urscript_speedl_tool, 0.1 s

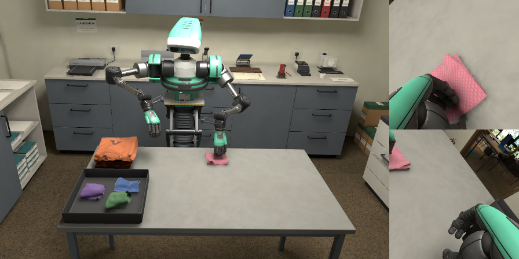R -196 865 1700, 0 100 -1, 52 0 -86, 26, tips 15 27 124, 21 67 125, 4 68 125, -13 68 122, -27 70 110. L 159 985 1732, -3 94 35, -4 -35 94, 31, tips 15 -24 124, 21 -70 125, 4 -70 125, -13 -71 122, -28 -72 110. Base. Camera 1012, 1 44 90, 100 -3 0

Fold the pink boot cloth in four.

speedl(in_tool([0.000, 0.000, 0.000, 0.00, 0.00, 0.00]), a=5) # right
rq_move(186) # right
set_thumb([0.000, 0.000, 0.000]) # right
set_index([0.000, 0.000, 0.000]) # right
set_middle([0.000, 0.000, 0.000]) # right
set_ring([0.000, 0.000, 0.000]) # right
set_little([0.000, 0.000, 0.000]) # right
speedl(in_tool([0.007, -0.009, 0.023, 0.24, -0.05, -0.01]), a=5) # left
rq_move(172) # left
set_thumb([0.000, 0.000, 0.000]) # left
set_index([0.000, 0.000, 0.000]) # left
set_middle([0.000, 0.000, 0.000]) # left
set_ring([0.000, 0.000, 0.000]) # left
set_little([0.000, 0.000, 0.000]) # left
set_base([0.000, 0.000, 0.00])
